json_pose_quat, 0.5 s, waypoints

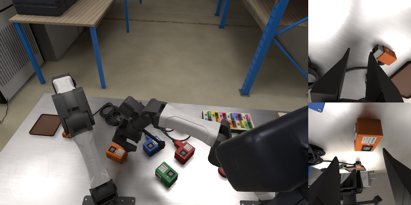R 275 235 104, 13 54 -83, -99 13 -8, 75. L 366 489 70, 4 -2 -100, -21 98 -3, 33. Camera -239 135 817, 73 1 -68, 2 -100 2
{"right": {"position": [0.275, 0.235, 0.104], "rotation": [0.240, -0.639, 0.712, 0.162], "gripper": 0.075}, "left": {"position": [0.366, 0.489, 0.070], "rotation": [0.017, -0.105, 0.994, -0.013], "gripper": 0.033}}

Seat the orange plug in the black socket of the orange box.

{"right": {"position": [0.261, 0.272, 0.060], "rotation": [0.284, -0.505, 0.795, 0.179]}, "left": {"position": [0.399, 0.563, 0.064], "rotation": [0.027, 0.079, 0.997, -0.004]}}
